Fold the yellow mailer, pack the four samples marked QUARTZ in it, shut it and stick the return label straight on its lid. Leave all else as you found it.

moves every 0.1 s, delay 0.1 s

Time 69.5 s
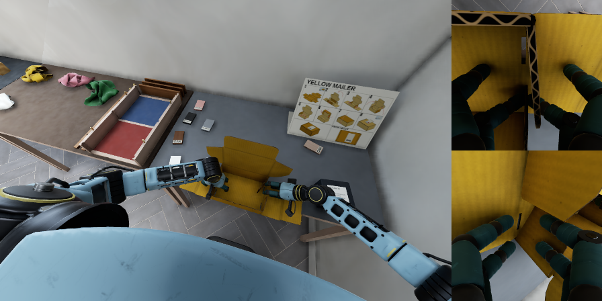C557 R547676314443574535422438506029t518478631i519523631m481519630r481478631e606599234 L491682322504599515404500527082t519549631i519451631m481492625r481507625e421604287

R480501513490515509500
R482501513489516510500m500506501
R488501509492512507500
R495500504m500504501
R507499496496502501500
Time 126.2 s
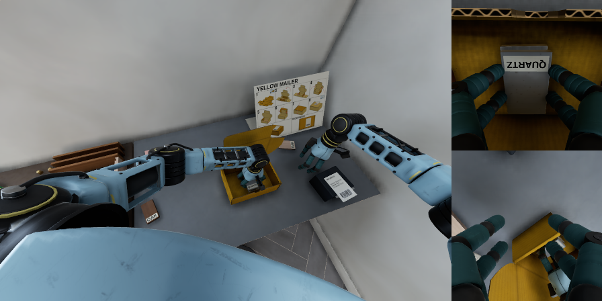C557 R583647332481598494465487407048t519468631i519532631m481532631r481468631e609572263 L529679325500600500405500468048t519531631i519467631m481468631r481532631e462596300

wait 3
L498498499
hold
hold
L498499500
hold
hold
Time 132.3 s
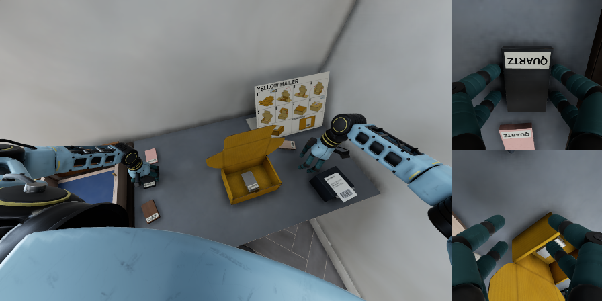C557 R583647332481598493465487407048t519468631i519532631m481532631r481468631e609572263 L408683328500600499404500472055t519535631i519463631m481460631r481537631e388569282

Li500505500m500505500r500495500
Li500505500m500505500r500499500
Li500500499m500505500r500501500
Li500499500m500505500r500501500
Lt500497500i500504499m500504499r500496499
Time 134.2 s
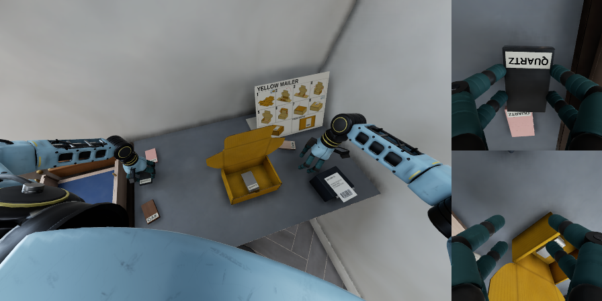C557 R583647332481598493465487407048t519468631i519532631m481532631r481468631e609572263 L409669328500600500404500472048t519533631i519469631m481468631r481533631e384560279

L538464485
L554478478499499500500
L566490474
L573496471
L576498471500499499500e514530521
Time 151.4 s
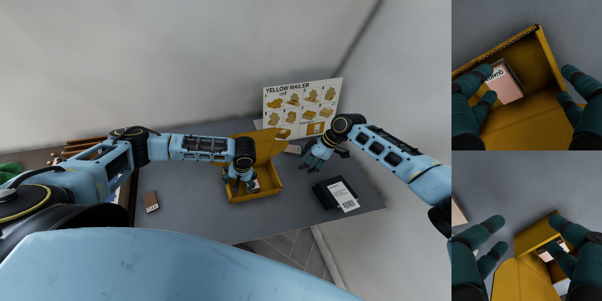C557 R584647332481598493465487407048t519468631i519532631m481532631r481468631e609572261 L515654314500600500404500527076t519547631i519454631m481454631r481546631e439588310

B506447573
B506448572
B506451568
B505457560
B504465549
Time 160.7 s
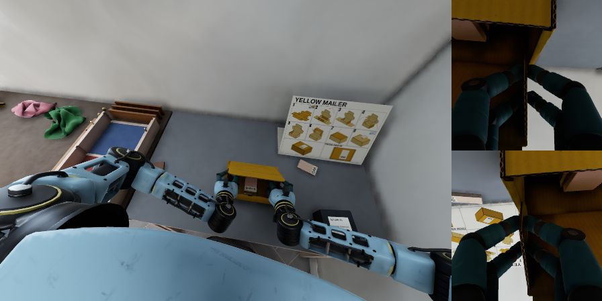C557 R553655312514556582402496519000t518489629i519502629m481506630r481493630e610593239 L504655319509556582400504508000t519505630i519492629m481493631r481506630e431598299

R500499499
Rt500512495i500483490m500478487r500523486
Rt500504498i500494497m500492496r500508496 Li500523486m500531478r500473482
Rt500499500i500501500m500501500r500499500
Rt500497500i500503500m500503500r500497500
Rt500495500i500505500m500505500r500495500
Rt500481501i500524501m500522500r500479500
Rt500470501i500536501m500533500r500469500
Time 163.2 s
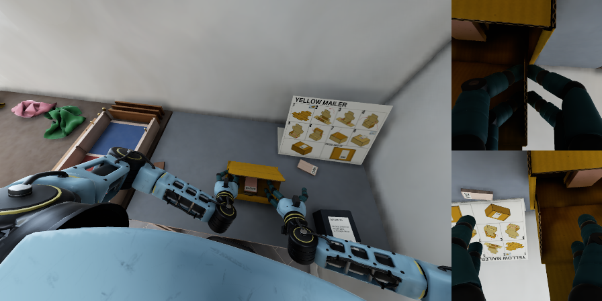C557 R559648301513556582402496518112t518434631i519566631m481566631r481434631e617587230 L504655319509556582400504508000t519505630i519492629m481493631r481506630e432598299

R535484497490481490500
R524482504486474486500
R517480509483470484500
R513479512482468483500
R510478514482468483500
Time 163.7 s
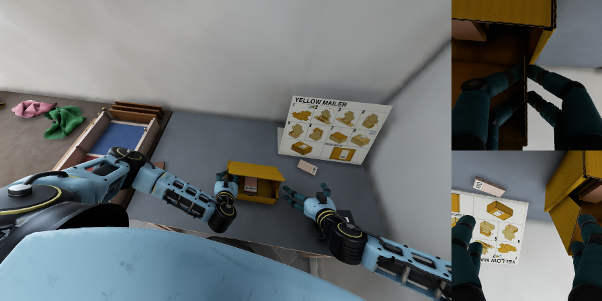C557 R573642300501568574401512490112t518434631i519566631m481566631r481434631e626568220 L504655319509556582400504508000t519505630i519492629m481493630r481506630e431598299

R507478515482467484500
R503479517482467484500e502485522
R498479519481467484500e500488535
R494479521481467483500e497490546
R490479523481466483500e493490554
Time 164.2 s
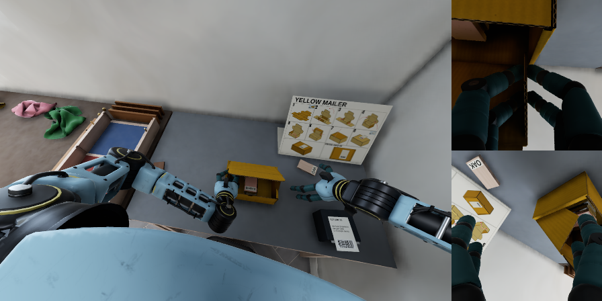C557 R576634307489586550423525441112t518434631i519566631m481566631r481434631e628559225 L504655319509556582400504508000t519505630i519492629m481493630r481506630e431598299

R487479524481466483500
R484480524482468483500
R480481523483470484500
R471484521486475487500
R461487519490481490500
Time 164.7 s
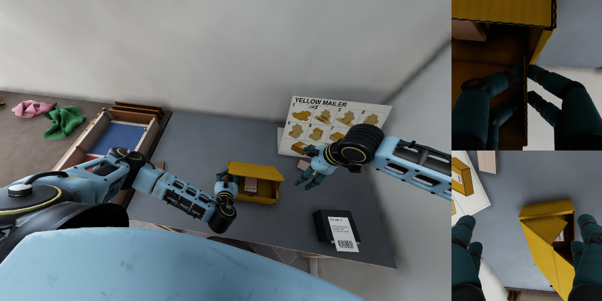C557 R571626317496598521467518407112t518434631i519566631m481566631r481434631e622555249 L504655319509556582400504508000t519505630i519492629m481493630r481506630e431598298

R449492516494489494500
R441496512497494497500
R439500508e463500540
R441501505e465502533
R446503501e466503528
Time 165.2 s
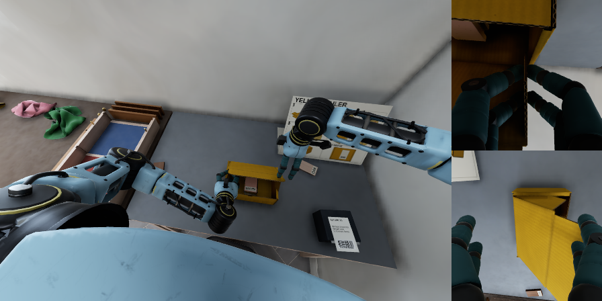C557 R550622323502599510486510402112t518434631i519566631m481566631r481434631e608554270 L504655319509556582400504508000t519505630i519492629m481493630r481506630e432598298

R453503498
R469503497
hold
Rm500501500
Ri500501499
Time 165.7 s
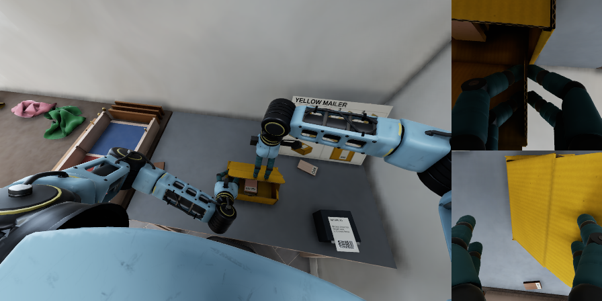C557 R533624323502599510486510402112t518434631i519565632m481565631r481434631e596555279 L504655319509556582400504508000t519505630i519492629m481493630r481506630e432598298

Lm500532476
R499500499 Lt500489495i500517491m500525483r500479487
R499500500 Lt500496498i500506497m500509495r500492496
R498500501 Lt500501500i500499500m500499500r500501500
Lt500503500i500497500m500497500r500503500
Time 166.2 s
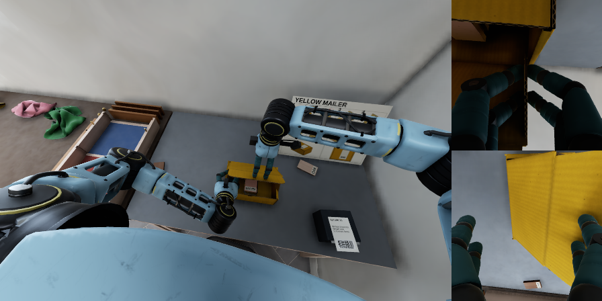C557 R533624323502599510486510402112t518434631i519566631m481566632r481434631e596555279 L504655319509556582400504508000t519506630i519492629m481492631r481506630e432598298

Rm500501499 L499498497t500505500i500495500m500495500r500505500
L498493490t500519500i500481501m500482500r500519500
Rm500502499 L495488482t500532500i500470502m500472500r500529500e498500501
L487483475t500543497i500462501m500464500r500537500
L478481475500500500500t500533500i500468501m500469500r500532500
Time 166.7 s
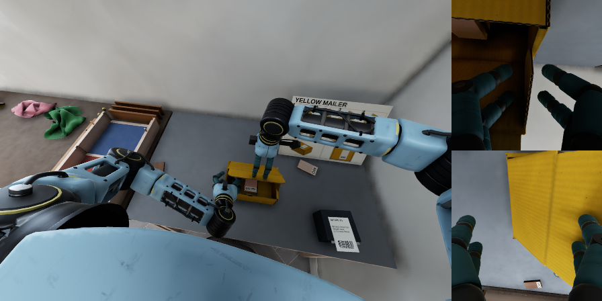C557 R532624324502599510486511402112t518434631i519566631m481566631r481434631e596555279 L502652314509556583400504508057t519538631i519465631m481467632r481533631e431598298

L464484481500501500500t500517500i500481499
R500501497 L454489490499503501500t500504501i500491499m500489499
R498510488 L456494498498509504500t500499501
R496522478 L467497504496516507500i500499500e457463504
R496531472 L483501508494524510500e463459507
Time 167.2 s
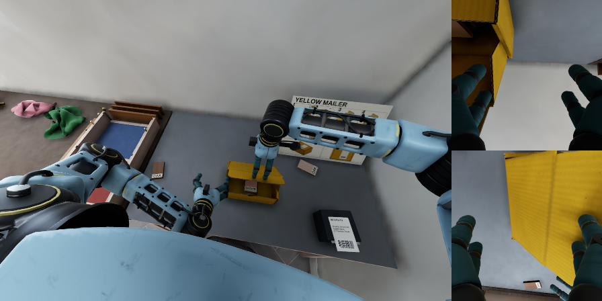C557 R532625322502599511486511402112t518434631i519566631m481566631r481434631e596556279 L488647310514558581401502515093t519555631i519446631m481446631r481553631e418592297

R496535471 L494503510492530512500r500501500e468456508
R497537473 L501504512491534514500
R497538476 L503503512491535514500
R497540479500500501500 L504503512490536514500
R497541481 L504504512490536514500e485466501
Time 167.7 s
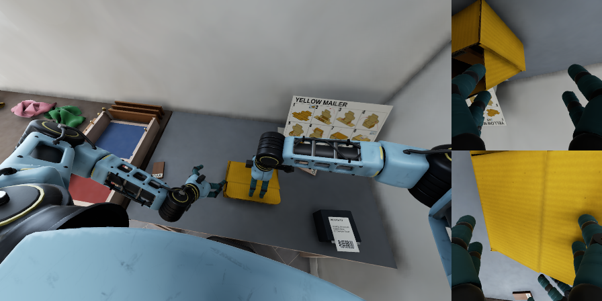C557 R531641311502599510486511402112t518434631i519566631m481566631r481434631e597563277 L486649314535571561419489558093t519555631i519446631m481446631r481554631e404575300

R498542484m500501500 L505504513490536514500e492470504
R499541487 L505503513490536514500e499475507
R500529491 L506503513490536514500e506480511
R500515495i500500501m500500499 L506503513490536514500e513482516
L507503513490535513500e520484520
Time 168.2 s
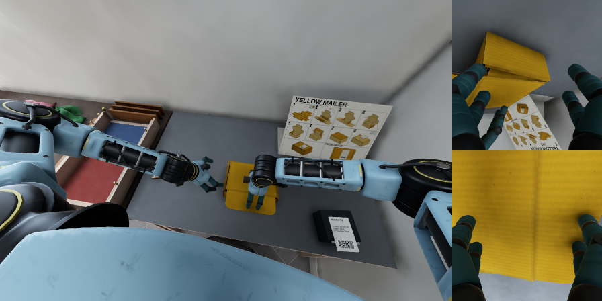C557 R530657306501599510486510402112t518434631i519566631m481567631r481434631e595572275 L488652320541588524468489594093t519555631i519446631m481446631r481554631e402561303

L507503512491535513500e525490521
Rm500500501 L510505511492531512500e530494522
Rm500500501 L513509508493526511500
L519516505495517509500
Ri500500499m500499500 L522520503498509507500
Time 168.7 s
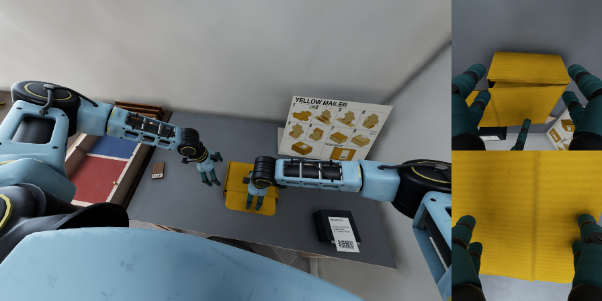C557 R530657306501599510486510402112t518434631i519566632m481567631r481434631e595572275 L492656325530595498511499599093t519555631i519446631m481446631r481554631e415559312

L517516501
hold
hold
L499500498500500500500
hold
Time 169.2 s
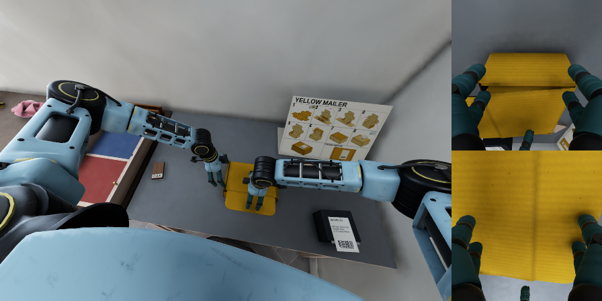C557 R530657306501599510486510402112t518434631i519566631m481566631r481434631e595572275 L496660325527596497514500599093t519555631i519446631m481446631r481554631e421561315

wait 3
L501500499
R501501499
Ri500500501
hold
Rm500500501
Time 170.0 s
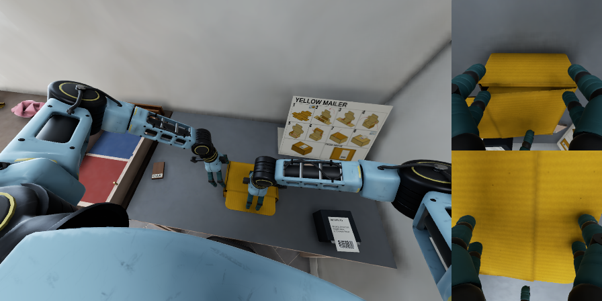C557 R530658306501599510486510402112t518434631i519566631m481566631r481434631e595572275 L496660325527596496514500599093t519555631i519446631m481446631r481554631e421561315

hold
Ri500499500
R500504498502500499500m500499500 L500502499
R500511496506500499500 L500506498
R500517494510500498500 L500509498
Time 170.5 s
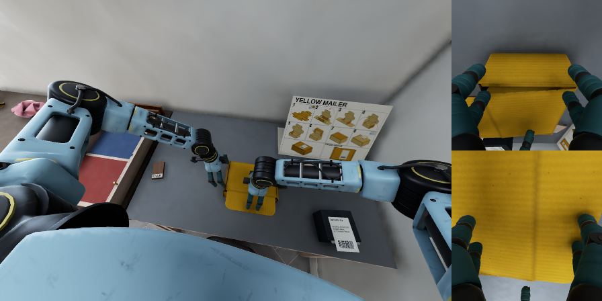C557 R530658306502599511486511402112t518434631i519566631m481566631r481434631e594573275 L496661325527596496514500599093t519555631i519446631m481446631r481554631e421562315

R500519492513499498500 L500510498
R499516492516499498500 L500511498500499500500
R499514492519499497500 L500511498
R499512492521500497500m500501499 L501509498
R499511493522500497500 L500508498
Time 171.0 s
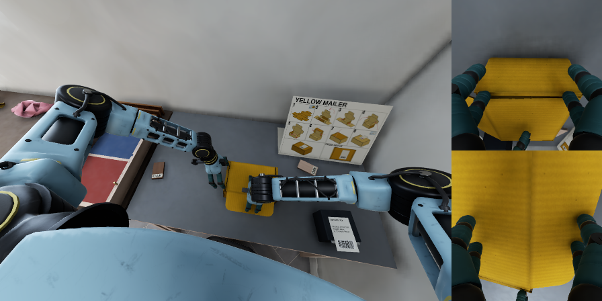C557 R530665304504596529487529405112t518434631i519565631m481565631r481434631e594577274 L496665325527596496514500599093t519555631i519446631m481445631r481555631e422564315

R499510495522500497500i500501499 Lm500500501
R500510497522500497500e490518495
R501506502519500498500 L500507499
R502500508513500499500 Lr500498501
R503491515i500498501m500499501
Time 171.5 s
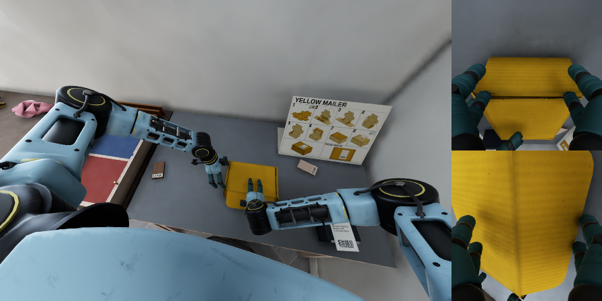C557 R530668303508581557489558419112t518434631i519568630m481568630r481434631e591585272 L496665326529596496514500599093t519555631i519446631m481446631r481555631e423564316

R503485518m500497502
R503481518500500500500i500494503m500495503
R503479516497500500500i500492504m500493504
R503478515494500501500m500492504
R503477514490500501500i500491504m500492503 Lr500498501
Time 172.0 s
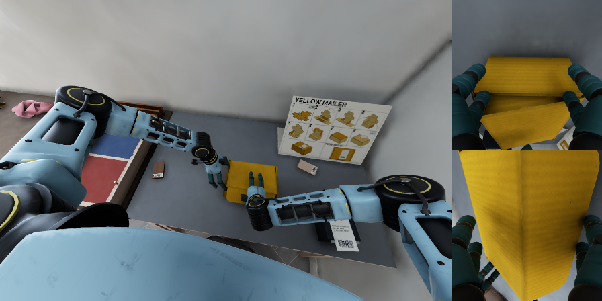C557 R530663309508581559489559420112t518434631i519570629m481570629r481434631e592581273 L496665326529596496514500599093t519555631i519446631m481446631r481555631e422564316

R503480516488500502500m500492503 Lm500500501
R504485518487500502500i500493503
R504492521487500502500i500494502m500494502
R504497524488500502500
R504500521490500502500 Lm500500501r500498501
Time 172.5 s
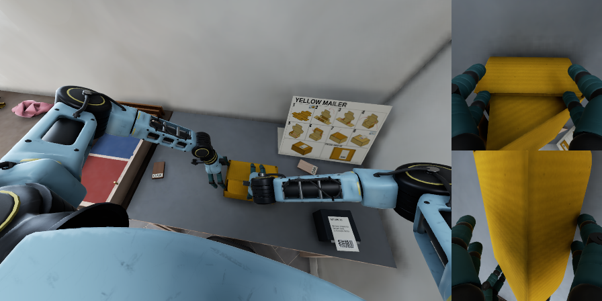C557 R531656315506590544488544411112t518434631i519565632m481565632r481434631e595573276 L496665326529596496514500599093t519555631i519446631m481445631r481555631e422564315

R503500514m500497501
Ri500497501m500497500
R501499502500500500500m500498500
Ri500498500 Lm500500501
Rm500499500
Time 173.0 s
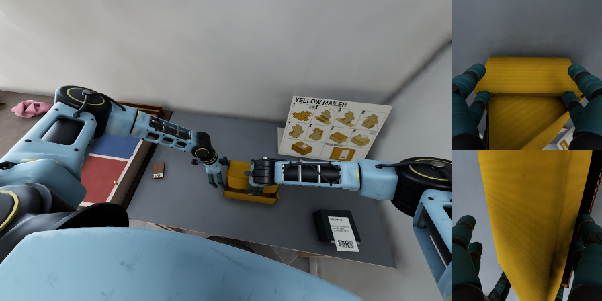C557 R532656320505593536487536408112t518434631i519564632m481564632r481434631e594571277 L496665326529596496514500599093t519555631i519446631m481445631r481555631e422564315

R501501501499500500500t500512500i500501500m500501500r500512500
R501502502497500500500i500502500 Lm500500501r500497500
R501504503494501501500t500511500i500501500r500512500
R501505503493501501500t500502501i500495502m500495502r500501501
R501506502493501501500t500501501i500488503m500488503r500504502
R501506502493500501500t500502501i500487503m500486503r500506502 Lm500501501r500498501
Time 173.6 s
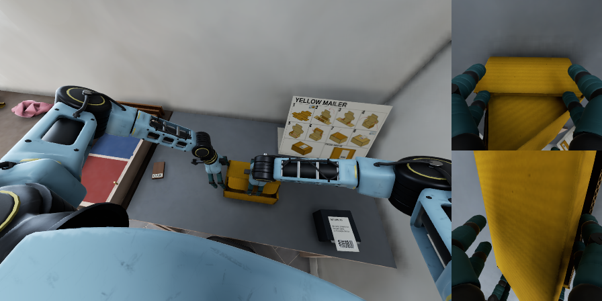C557 R532658320505596529486529405104t518446632i519566631m481566631r481445632e593571278 L496665326529596495514501599093t519555631i519446631m481445631r481554631e422564315

R501506501493500502500t500504500i500488502m500487502r500507501
R501506501492500502500r500505500
R501506501492500502500i500493501m500493501r500504500
R500507502491500501500t500503500i500492501m500492501r500505500
R501508501491500501500t500502500i500495500m500495500r500504500 Lm500501500
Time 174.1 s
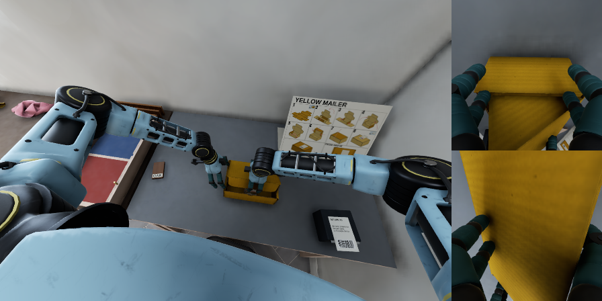C557 R532660321503598519486519403090t518449632i519555633m481555633r481450633e591572278 L496665326529596495514501599093t519555631i519446631m481445632r481555631e422564315

R501510502490500501500i500497500m500496500r500506500 Lr500497502
R501511501491500502500m500498500
Ri500497500m500497500r500506501 Lm500499500
R501509500494500501500m500496501 Lr500495501
hold
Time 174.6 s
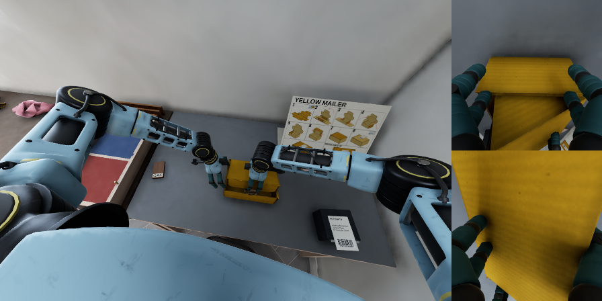C557 R532661322501599511485511402090t519448631i519554633m481554632r481448631e590573280 L496665326529596496514500599093t519555631i519446631m481447631r481556631e423565316

Lm500498501r500494501
hold
hold
R500505495t500502501i500498501m500498501r500503501
R500503489497500500500t500499500i500499500m500499500r500499500 Lr500494501
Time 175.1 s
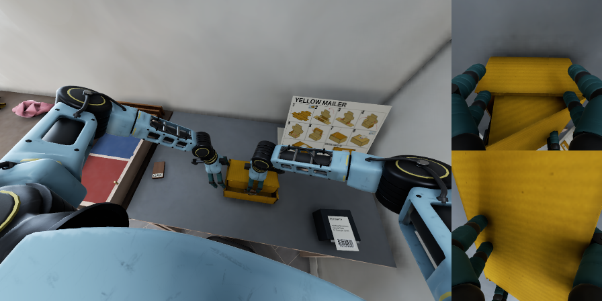C557 R532661322501599511485511402090t519448631i519554632m481554633r481448631e589573280 L496665326529596496514500599093t519555631i519446631m481446631r481555631e423565316

R499501483498499500500t500498500i500502500m500502500r500498500
R498500480t500496500i500504500m500504500r500496500e506497498 Lm500499500
R498500476t500490500i500508500m500508500r500489500e506497498
R497501474t500490500i500509499m500509499r500488500
R497504473t500491500i500507499m500506499r500491500
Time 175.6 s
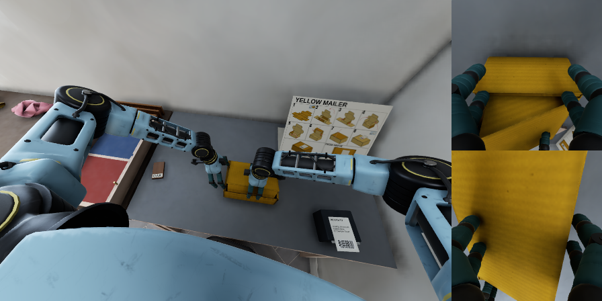C557 R531661314501599510486510402108t519436630i519561632m481561632r481436630e592572278 L496664326529596496513500599093t519555631i519446631m481444631r481553631e422564315

R497506475m500503499r500496500 Lm500501501r500497501
R497509476t500501501r500501501 Lm500502501
R497510478t500505503r500504503
R498511479t500507503m500501500r500506504 Lr500497501
R498510482t500507503r500507504 L500506497
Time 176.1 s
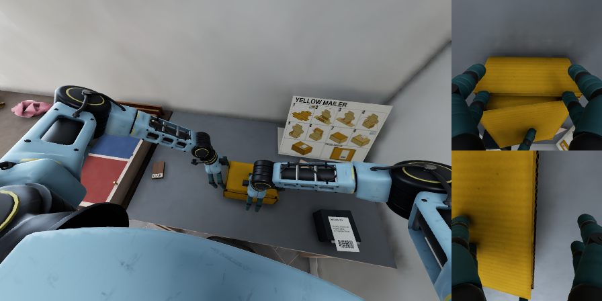C557 R530663305501599510486510401112t519428629i519566631m481565631r481427629e593574276 L496664326529596496513500599093t519555631i519446631m481445631r481554631e422564315

R499508486t500508502r500508503 L499497498m500502501
R500503492r500508502 L498487499
R500489496t500505501r500507501 L497477500e495485501
R500475497 L497472501r500501500
R500465498t500501500r500502500 L497479500m500499499
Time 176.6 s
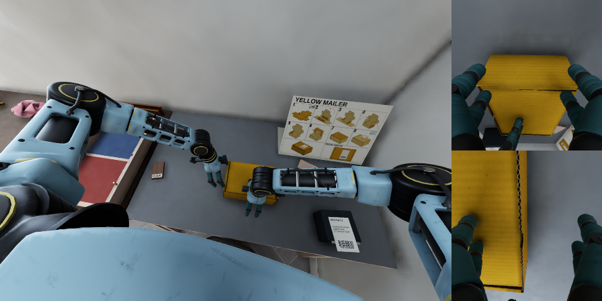C557 R529662300501600509486509401112t519437632i519566631m481566631r481437632e594573275 L495658325527596496513500599093t519555631i519446631m481446632r481552632e420560314

R500464498t500498499r500498499 Lr500503499
R500475498t500497499r500497499 L500497499500501500500
R500487499r500497499
hold
hold
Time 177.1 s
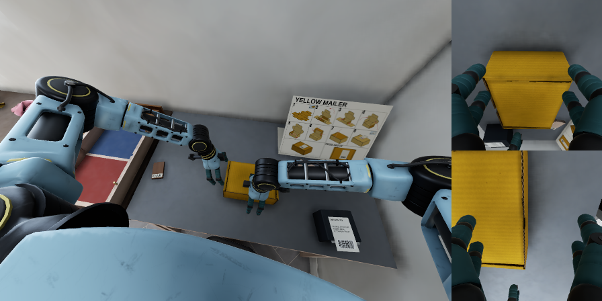C557 R529652300501600509486509401112t519434631i519566631m481566631r481435631e597569275 L495656326527596496514500599093t519555631i519446631m481445631r481554631e419559314

hold
R522503484510499499500t500506500i500494500m500494500r500505500 Lt500496500i500505500m500506500r500495500
R542505468519497499500t500512500i500488500m500488500r500512500
R557507454525496500500t500512500 Lt500496500i500505500m500506500r500495500
R560506449527495500500t500511499i500490499m500490499r500511499e557504429 Lt500496500i500505500m500506500r500495500
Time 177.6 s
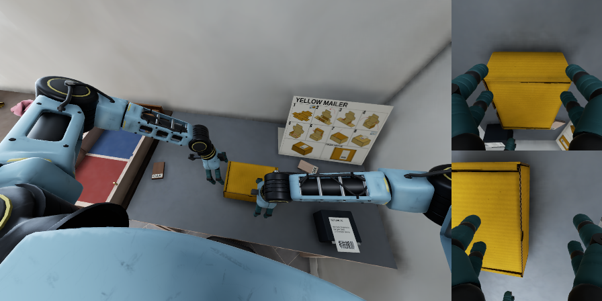C557 R541653293502597526489526404096t519444631i519557632m481557632r481443632e608568266 L495656326527596496514500599085t519551631i519450631m481450631r481550631e419559314

R559506449527495500500t500512500i500490499m500490499r500510499e554511404 Lt500496500i500505500m500506500r500495500
R558506451527496500500t500512500i500489500m500489500r500511500e545509384 Lt500496500i500505500m500506500r500495500
R560507452528496499500t500513500i500488500m500489500r500512500e531497376 Lt500496500i500505500m500506500r500495500
R562508451529496498500t500512500i500488500m500488500r500512500e516481388 Lt500495500i500505500m500506500r500495500
R563508450528495496500t500512500i500488500m500489500r500512500e505472414 Li500505500m500506500r500495500
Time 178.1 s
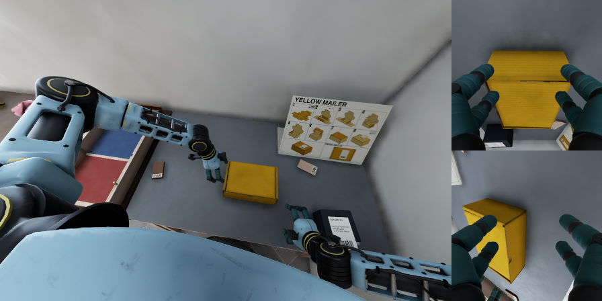C557 R563655276498581559492558419066t519461631i519543631m481544631r481457631e625570231 L495656326527596496514500599074t519546631i519456631m481458631r481544631e418559315

R563509448527494496500t500512500i500488500m500489500r500512500 Lt500495500i500505500m500505500r500495500
R562510449527494497500t500507500i500488500m500488500r500512500 Lt500495500i500505500m500505500r500495500
R561511449527494498500t500505500i500489500m500488500r500510500 Lt500495500i500505500m500505500r500495500
R560510450527494499500t500503500i500495500m500495500r500505500 Lt500495500i500505500m500505500r500495500
R557510453527494500500t500501500i500499500r500501500e494527502 Lt500495500i500505500m500505500r500495500
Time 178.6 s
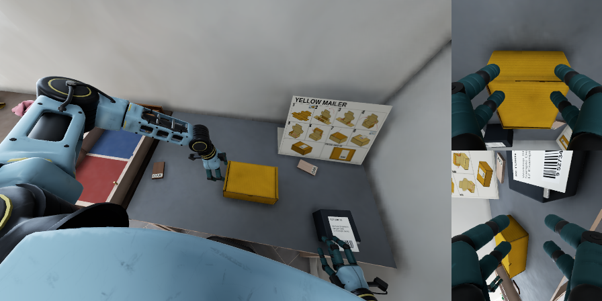C557 R593659254495548588501588452036t519474631i519526631m481527631r481474631e626563206 L495656326527596496514500599058t519538631i519463631m481466631r481537631e419559315

R549511464524495500500t500507499i500491498m500491498r500509498 Lt500495500i500505500m500505500r500495500
R539514477519496500500t500501500i500498500m500498500r500501500 Lt500495500i500505500m500505500r500495500
R524518497512498499500t500506499i500490498m500490498r500510498 Lt500495500i500505500m500505500r500495500
R512521511506500499500t500498500i500502500m500501500r500498500 Lt500495500i500505500m500505500r500495500
R504516514 Lt500495500i500505500m500505500r500495500
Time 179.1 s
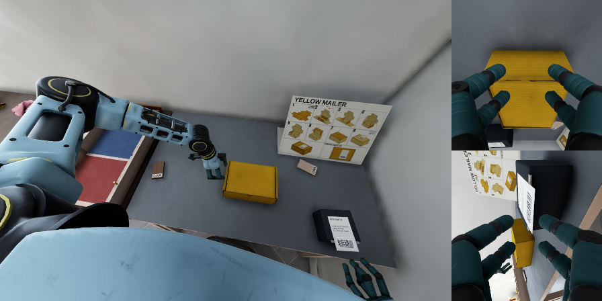C557 R609665246489524596502597476025t519479630i519520630m481520630r481480630e621577209 L495656326527596496514500599044t519530631i519470631m481472631r481530631e418559315

Rm500504501r500496501 Lt500495500i500505500m500505500r500495500
R500502503 Lt500495500i500505500m500505500r500495500
Lt500494500i500505500m500505500r500495500
Lt500494500i500505500m500505500r500495500
Lt500494500i500505500m500505500r500495500
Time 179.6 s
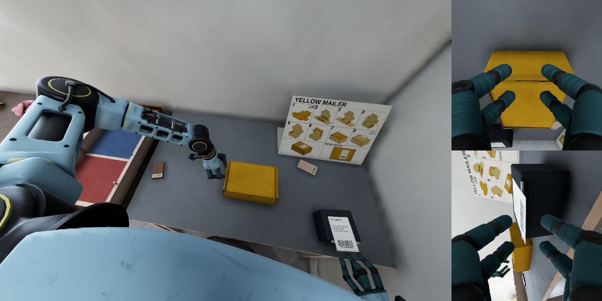C557 R609667249490524597502597476031t519476631i519524631m481524631r481476631e621579210 L495656326527596496514500599031t519523631i519476631m481478631r481524631e419559315

Lt500494500i500505500m500505500r500495500
R498500500 Lt500494500i500505500m500505500r500495500
L498500500t500494500i500505500m500505500r500495500
Lt500494500i500505500m500505500r500495500
Lt500494500i500505500m500505500r500495500
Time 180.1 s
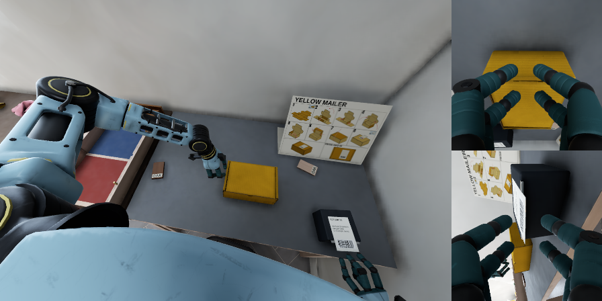C557 R609667249490524597502597476031t519476631i519524631m481524631r481476631e621579210 L494656326527596496514500599013t519513631i519484631m481486631r481516631e418559315

Lt500494500i500505500m500505500r500495500
Lt500494500i500505500m500505500r500495500
Lt500495500i500505500m500505500r500495500
R499500502t500504501i500496501m500495500r500505500 Li500505500m500505500r500495500
R499500506 Li500505500m500504500r500495500
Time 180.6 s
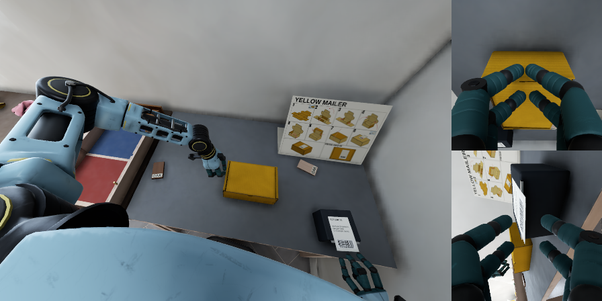C557 R609667249490524597502597476030t519477631i519523631m481523631r481477631e621579210 L494656326527596496514500599000t519505632i519490631m481493631r481510631e418559315

R500501510t500504500i500496500m500495500r500505500 Li500505500m500503500r500495500
R500501512t500506500i500495500m500495500r500505500 Lt500496498i500504498m500504498r500496498
R500501512t500506500i500494500m500495500r500505500 Li500506497m500506497r500495497
R499501513t500505500m500495500r500505500 Li500505497
R499500512t500506500i500495500m500495500r500505500 Lt500496498m500505498r500495498
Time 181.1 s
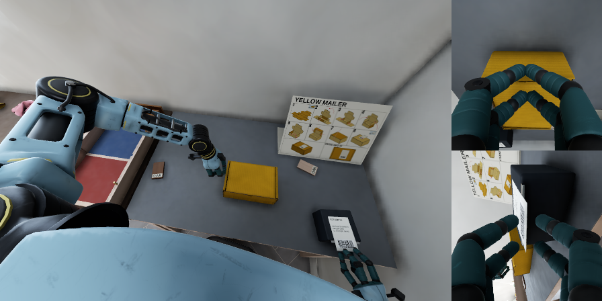C557 R609668253490524597502597476016t519484631i519517631m481516631r481484631e621579211 L494656326527596496514500599000t519505631i519492631m481495631r481507631e418559315

R500500512t500506500i500495500m500495500r500505500
R500500509t500506500i500495500m500495500r500505500
Rt500506500i500495500m500495500r500505500
R499500502t500506500i500495500m500495500r500505500
Rt500500499i500495500m500495500r500505500 Lt500497499
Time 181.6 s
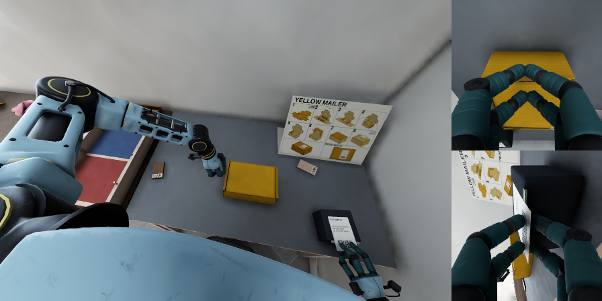C557 R609668258490524597502597476001t519492632i519509631m481509631r481491631e621579212 L494656326527596496514500599000t519504631i519492631m481495631r481507631e419559315

Rt500502499m500497500r500503500 Li500505498
Rt500507497i500493497m500493497r500507497
Rt500512495i500487493m500487493r500514493
Rt500515493i500483490m500483490r500519489 Lt500497498r500496498
Rr500517490 Lt500498498i500504498m500504498
hold
R499498499t500513494r500516491
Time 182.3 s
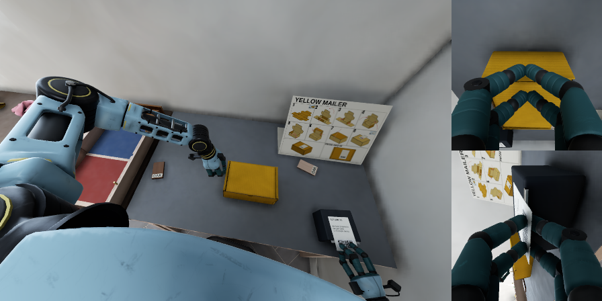C557 R610668258490524597502597476000t519494631i519505630m481506630r481494630e621579212 L495656326527596496514500599000t519505630i519492631m481495631r481508631e419559315

R499494497
R499489496
R499485494
R499482491
R499478489t500508496i500480489m500484491r500517491
